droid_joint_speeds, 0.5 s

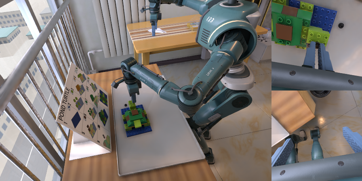R joints 97 52 -81 110 -81 102 -121, 420 -220 255, 0 0 -100, 0 -100 0, 110. L joints 55 54 -53 96 71 -99 58, 472 320 99, -1 0 -100, 41 -91 0, 8. Torso joints 342. Base. Camera 286 943 700, 20 -74 -64, -98 -19 -8

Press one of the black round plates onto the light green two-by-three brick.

[0.00, -0.01, 0.00, -0.01, 0.00, 0.00, 0.00, 0.00, -0.03, -0.01, -0.01, -0.03, -0.02, 0.04, -0.02, 1.00, -0.001, 0.000, 0.000, 0.000]
